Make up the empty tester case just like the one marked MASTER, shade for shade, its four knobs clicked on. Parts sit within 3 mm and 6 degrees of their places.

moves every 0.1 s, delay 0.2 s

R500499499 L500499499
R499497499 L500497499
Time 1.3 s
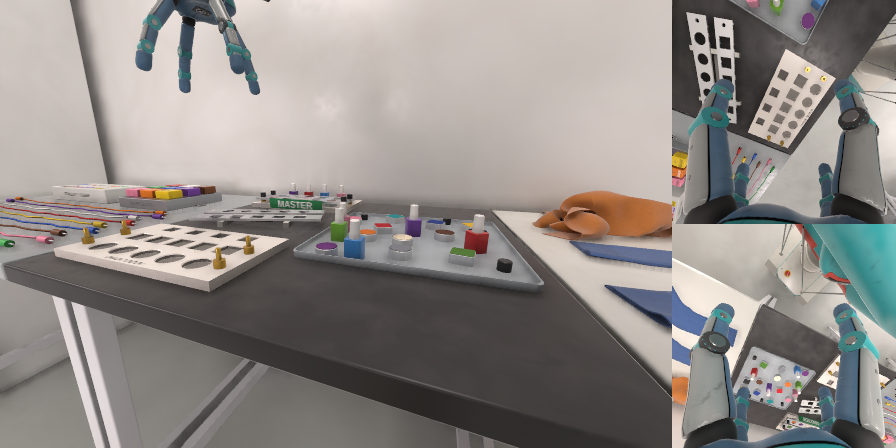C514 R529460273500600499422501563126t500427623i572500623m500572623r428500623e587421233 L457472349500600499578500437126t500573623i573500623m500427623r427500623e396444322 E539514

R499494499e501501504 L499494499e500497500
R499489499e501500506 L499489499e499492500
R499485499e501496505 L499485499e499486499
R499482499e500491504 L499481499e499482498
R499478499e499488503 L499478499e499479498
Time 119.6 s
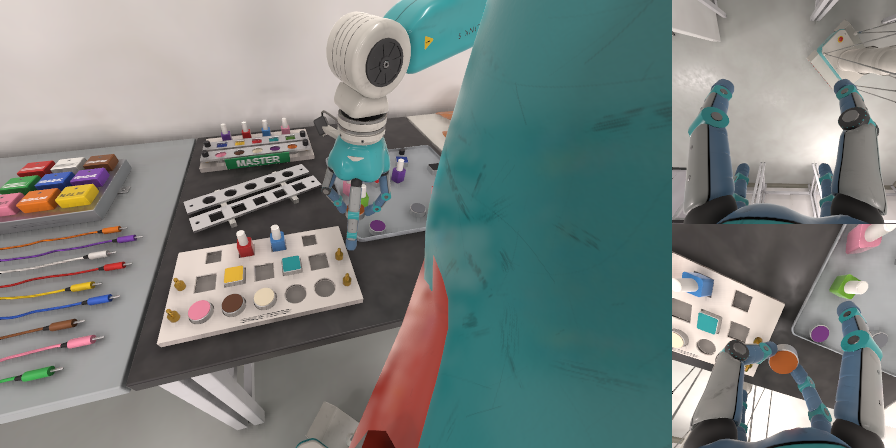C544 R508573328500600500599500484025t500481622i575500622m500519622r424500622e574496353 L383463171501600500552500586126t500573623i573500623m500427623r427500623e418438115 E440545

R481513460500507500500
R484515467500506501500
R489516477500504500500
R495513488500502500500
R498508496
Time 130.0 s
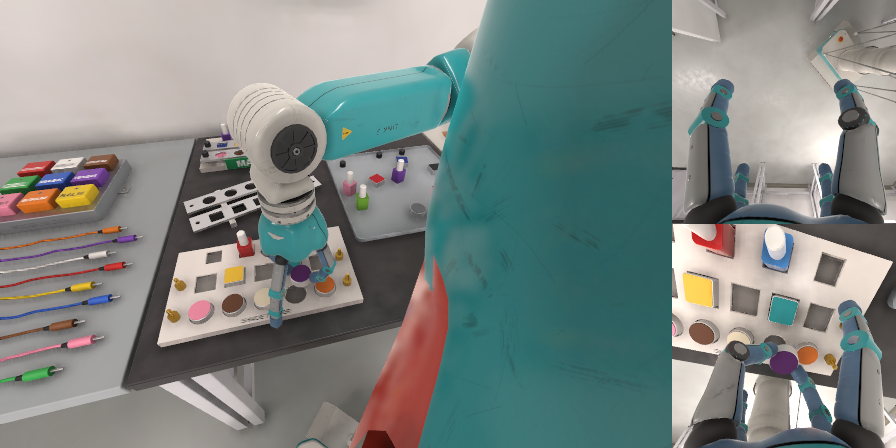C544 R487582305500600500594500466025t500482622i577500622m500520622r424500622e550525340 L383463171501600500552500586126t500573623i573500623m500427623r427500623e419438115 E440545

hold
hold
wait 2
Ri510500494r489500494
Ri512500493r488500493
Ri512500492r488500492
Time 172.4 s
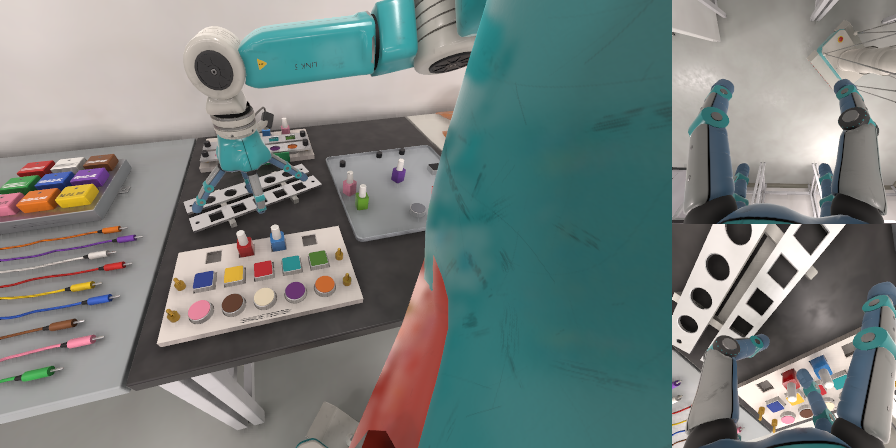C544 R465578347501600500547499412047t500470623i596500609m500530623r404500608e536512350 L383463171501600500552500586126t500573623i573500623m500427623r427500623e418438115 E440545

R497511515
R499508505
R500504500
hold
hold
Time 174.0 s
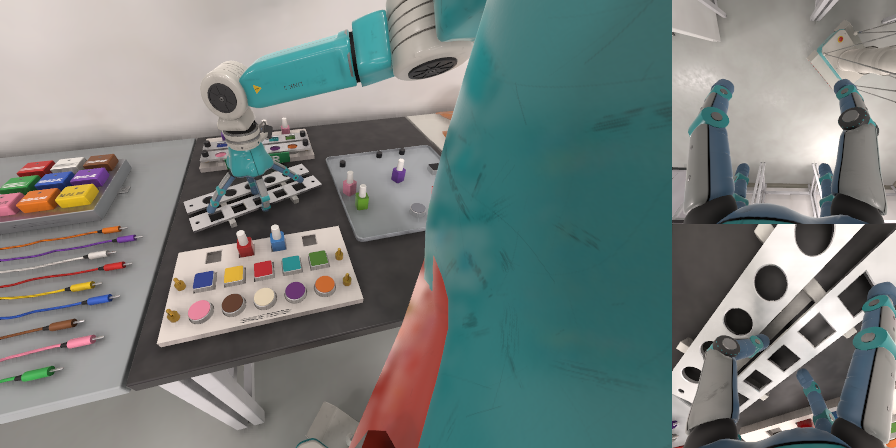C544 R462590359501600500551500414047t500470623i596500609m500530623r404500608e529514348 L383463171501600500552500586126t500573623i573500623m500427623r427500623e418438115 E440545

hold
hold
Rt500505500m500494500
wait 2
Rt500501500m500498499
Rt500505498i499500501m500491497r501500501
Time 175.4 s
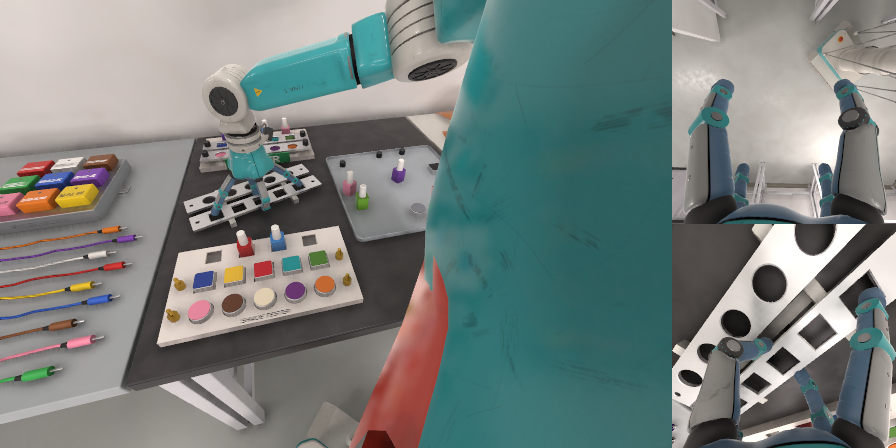C544 R462591359501600500551500414037t500474623i590500613m500524623r409500613e529514347 L383463171501600500552500586126t500573623i573500623m500427623r427500623e418438115 E440545

R503477493500502500500i494500504r506500504
R505474482500504500500i494500503r506500503
R509476470500506500500i496500502r506500503
R511480457500508500500
R513485450500510500500i495500503r506500503
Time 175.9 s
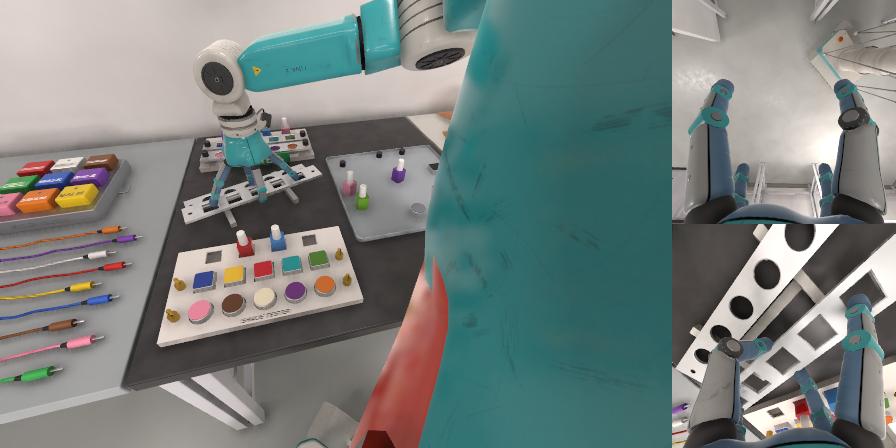C544 R463581355501600501548500413037t500474623i583500618m500524623r416500618e533511350 L383463171501600500552500586126t500573623i573500623m500427623r427500623e418438115 E440545

R513489447499511500500e509515490
R513493448499511500500
R513497447500511500500
R511504454500510500500
R508513467499507500500
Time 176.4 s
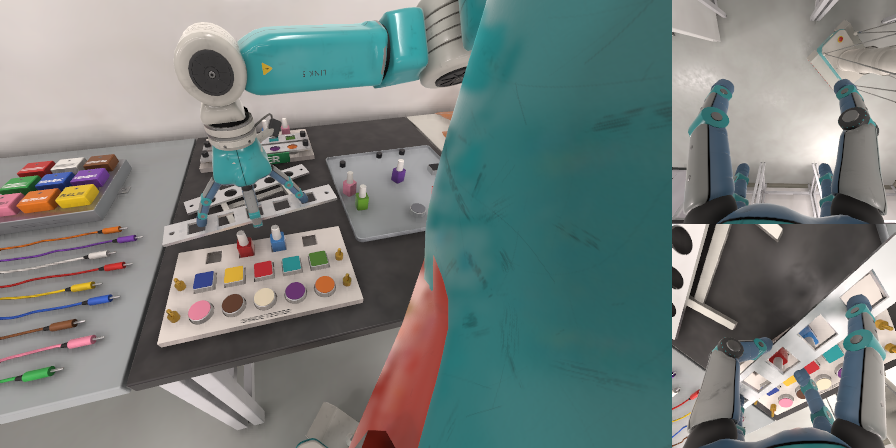C544 R468574329500600500531500405037t500474623i583500618m500524623r418500618e539517347 L383463171501600500552500586126t500573623i573500623m500427623r427500623e418438115 E440545

R505516481499504500500
R502513493
R500507498
R500502500
hold
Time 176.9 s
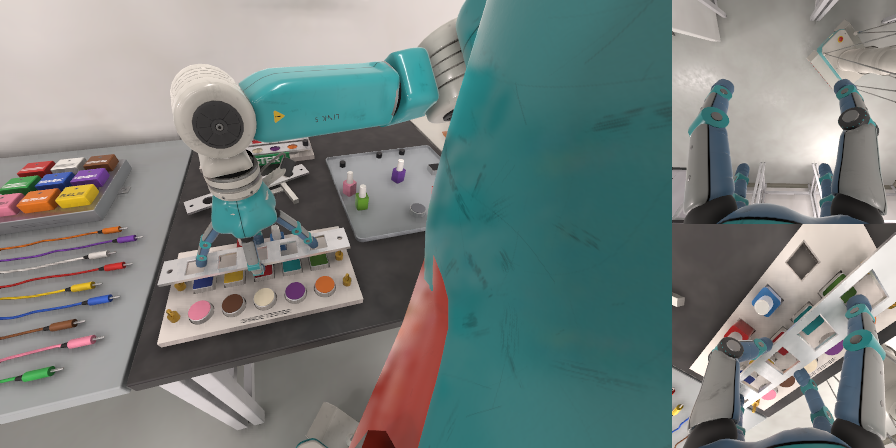C544 R472580313500600500520500402037t500474623i583500618m500524623r418500619e539525340 L383463171501600500552500586126t500573623i573500623m500427623r427500623e418438115 E440545

R501499500
hold
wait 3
R500501500500500502500
R500505500500500503500
R501509500
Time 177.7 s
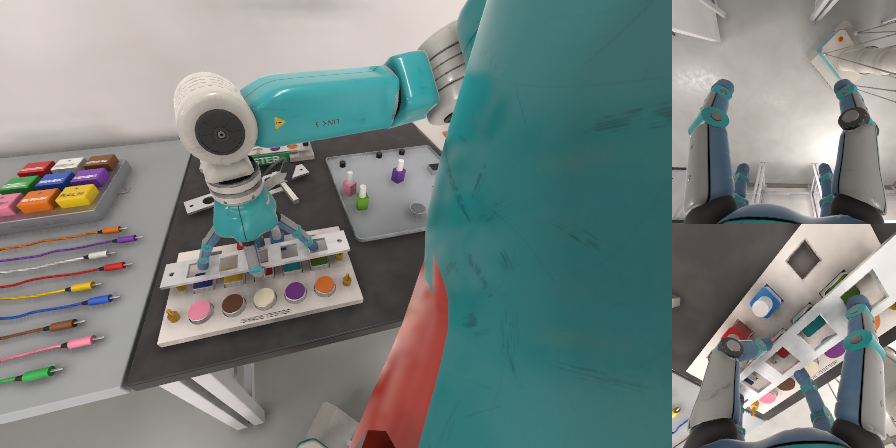C544 R472582313500600500521500402037t500474623i583500618m500524623r418500618e539525340 L383463171501600500552500586126t500573623i573500623m500427623r427500623e418438115 E440545

R501511500500500501500
R500509500
R500506500
R500503500
R501501500
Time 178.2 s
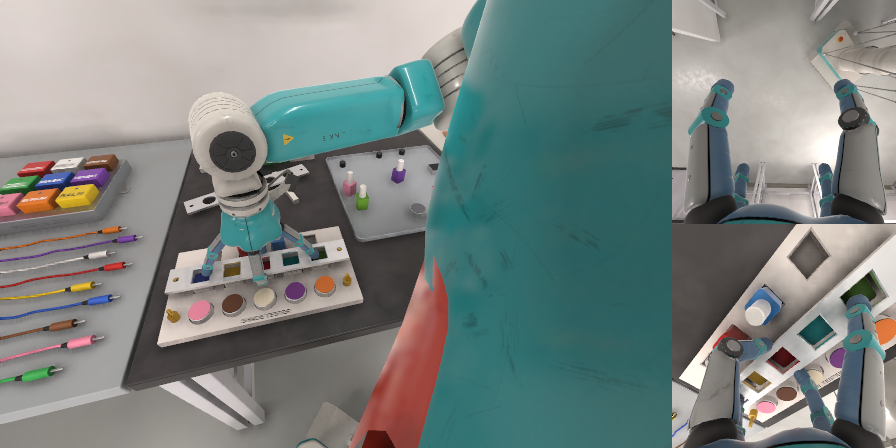C544 R472586314497600500521500402037t500474623i583500618m500524623r418500619e541526339 L383463171501600500552500586126t500573623i573500623m500427623r427500623e418438115 E440545

R501500500
hold
hold
hold
hold
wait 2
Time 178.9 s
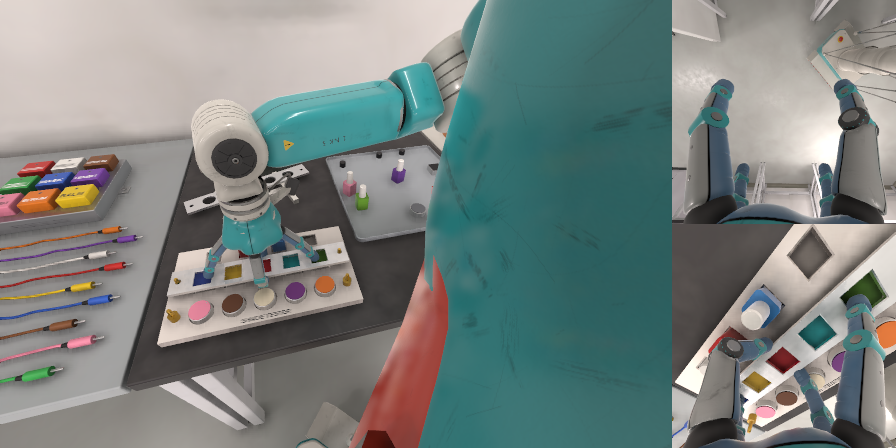C544 R472588314497600500521500402037t500474623i583500618m500525623r418500619e541527338 L383463171501600500552500586126t500573623i573500623m500427623r427500623e418438115 E440545

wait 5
Rt500507498i498500501m500490497r502500501
Rt500499500i500500501m500499500r500500501
Rt500498500m500501500r501500500
Rt500497500m500502500r501500500
Ri499500500r499500499
Ri501500500m500501500r501500500
Rt500501500i499500500r501500500
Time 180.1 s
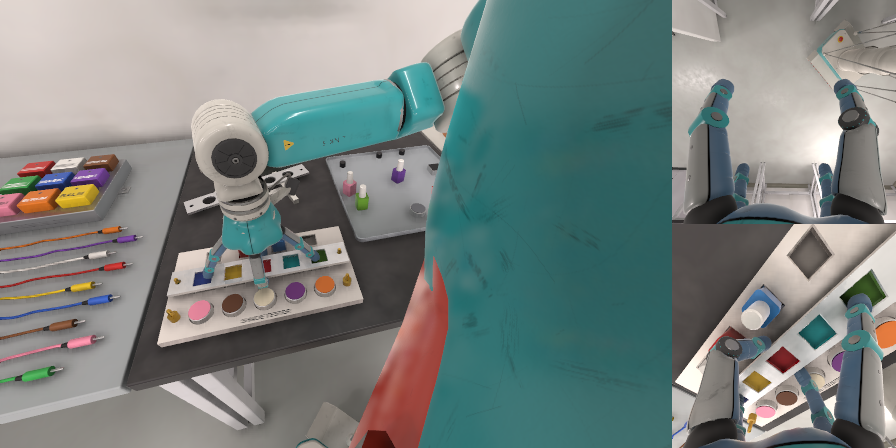C544 R472588314497600500521500402042t500472623i584500618m500527623r418500618e541527338 L383463171501600500552500586126t500573623i573500623m500427623r427500623e418438115 E440545

hold
Rr501500501
Ri499500501
Ri498500501
R500498499
R500497499
R500495500i498500502
R500490500i497500502
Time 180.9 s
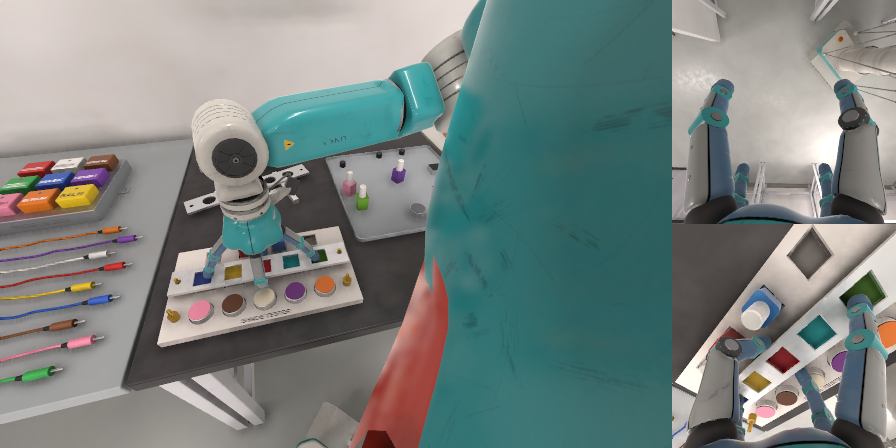C544 R472588314497600500521500402042t500472623i584500618m500528623r418500618e541527338 L383463171501600500552500586126t500573623i573500623m500427623r427500623e418438115 E440545

R500485500t500499500i502500499m500502500r497500498
R501483500i507500495r492500495
R501485500i509500494r491500494
R500489500t500499500i509500493r492500495
R500494499i508500494r493500495
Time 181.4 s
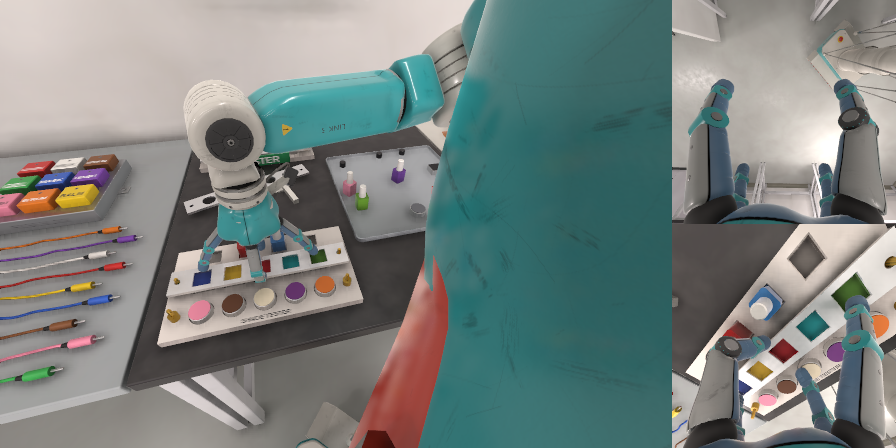C544 R472582314497600500521500402044t500471623i584500618m500529624r416500617e541525340 L383463171501600500552500586126t500573623i573500623m500427623r427500623e418438115 E440545

Ri506500495r495500496
Rr496500496
hold
Ri502500498r498500498
Ri503500497
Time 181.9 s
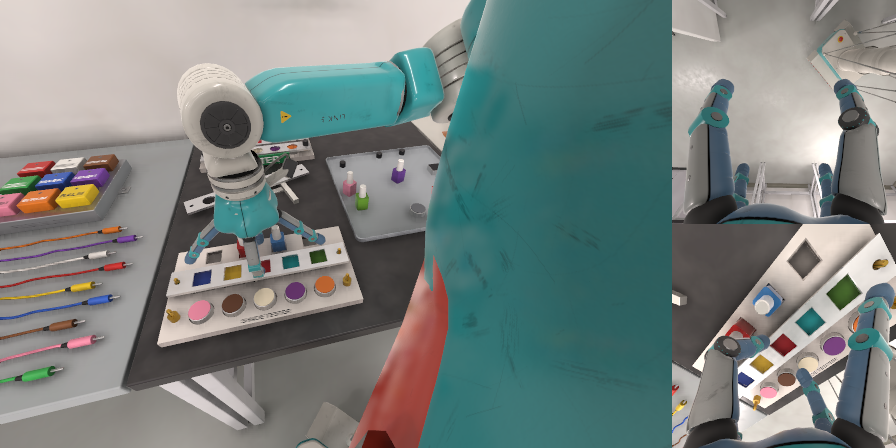C544 R472580314497600500521500402046t500471623i595500610m500529624r406500610e541525341 L383463171501600500552500586126t500573623i573500623m500427623r427500623e418438115 E440545

R500495500500499500500t500492500m500508499r499500500
R500489501t500485500m500515499
R499485504500496500500m500514500
R498485508500492500500
R497488513500488500500
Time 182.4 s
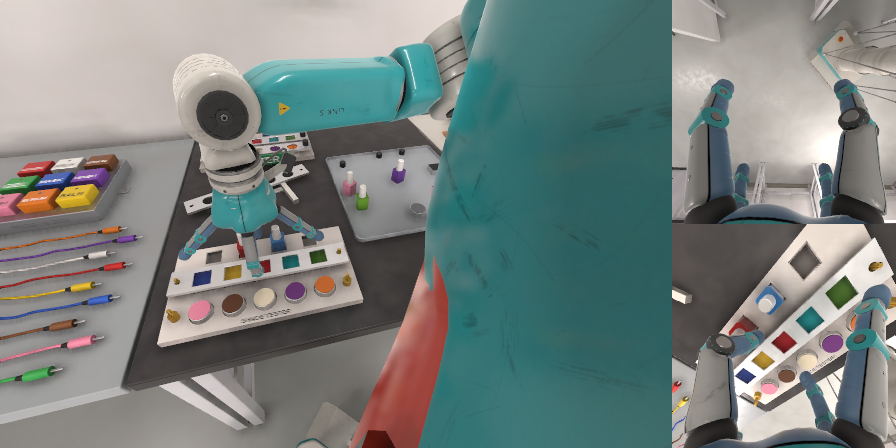C544 R471577314497600499522500402064t500461623i594500611m500538623r403500608e540524341 L383463171501600500552500586126t500573623i573500623m500427623r427500623e418438115 E440545

R495493517500484500500
R494497519500482499500
R494498520500482500500
R494499520500482500500
R494500519500481500500
